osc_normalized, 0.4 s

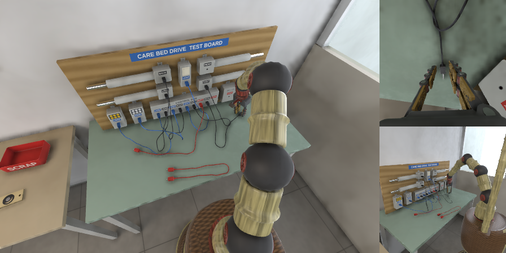R 648 -395 836, 9 -25 -96, 93 36 0, 36. Base. Head -19 52. Camera 45 164 1648, 58 -20 -79, -32 -95 0

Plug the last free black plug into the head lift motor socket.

[0.001, -0.012, -0.039, 0.000, 0.000, 0.000, 0.45, 0.000, 0.000, 0.000, 0.000, 0.000]
